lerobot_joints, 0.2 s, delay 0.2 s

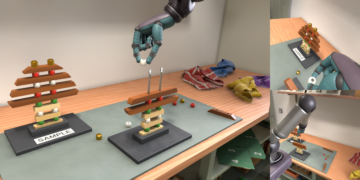R joints 51 43 63 117 -22 14 -9, 492 108 265, -13 25 -96, 88 48 1, 5, tips 15 34 124, 15 62 125, 6 45 63, -10 42 56, -22 42 51. Torso joints 852. Base. Camera 29 537 394, 71 -62 -33, -64 -77 4
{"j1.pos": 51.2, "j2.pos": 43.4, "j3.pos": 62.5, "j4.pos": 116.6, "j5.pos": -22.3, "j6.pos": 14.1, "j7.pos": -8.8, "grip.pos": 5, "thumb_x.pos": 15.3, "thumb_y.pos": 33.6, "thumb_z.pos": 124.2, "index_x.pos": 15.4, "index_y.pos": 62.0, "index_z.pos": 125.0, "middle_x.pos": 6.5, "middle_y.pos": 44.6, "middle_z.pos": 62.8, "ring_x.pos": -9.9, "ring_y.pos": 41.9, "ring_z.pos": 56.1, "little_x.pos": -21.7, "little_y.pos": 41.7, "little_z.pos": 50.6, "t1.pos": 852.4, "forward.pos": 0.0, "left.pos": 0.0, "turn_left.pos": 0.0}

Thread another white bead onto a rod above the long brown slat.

{"j1.pos": 55.0, "j2.pos": 43.1, "j3.pos": 64.9, "j4.pos": 120.2, "j5.pos": -22.3, "j6.pos": 13.7, "j7.pos": -9.9, "grip.pos": 0, "thumb_x.pos": 15.4, "thumb_y.pos": 41.3, "thumb_z.pos": 121.6, "index_x.pos": 16.2, "index_y.pos": 54.0, "index_z.pos": 122.6, "middle_x.pos": 6.5, "middle_y.pos": 44.7, "middle_z.pos": 62.8, "ring_x.pos": -10.5, "ring_y.pos": 41.5, "ring_z.pos": 56.7, "little_x.pos": -21.3, "little_y.pos": 41.7, "little_z.pos": 50.5, "t1.pos": 852.6, "forward.pos": 0.0, "left.pos": 0.1, "turn_left.pos": 0.0}
